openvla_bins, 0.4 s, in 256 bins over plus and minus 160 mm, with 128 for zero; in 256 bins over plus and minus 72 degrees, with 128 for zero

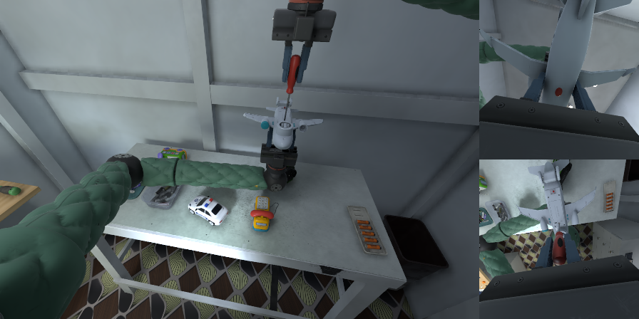R 121 -192 445, -1 75 66, 99 9 -9, 22. L 123 -89 558, 0 -77 -64, -99 -10 13, 51. Base. Head 9 39. Camera 684, 0 -77 -64

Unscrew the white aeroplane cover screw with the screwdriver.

129 128 128 127 192 183 1 128 128 128 128 128 128 96 128 128 128 128 128
